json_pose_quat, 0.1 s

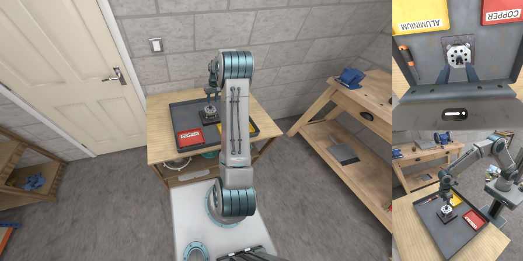R 651 -114 185, 0 0 -100, -3 100 0, 38. Base. Camera -3 135 755, 60 -13 -79, -21 -98 0
{"arm": {"position": [0.651, -0.114, 0.185], "rotation": [0.000, 0.013, -1.000, 0.001], "gripper": 0.038}, "base": [0.000, 0.000, 0.000]}

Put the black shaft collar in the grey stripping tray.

{"arm": {"position": [0.652, -0.113, 0.177]}}
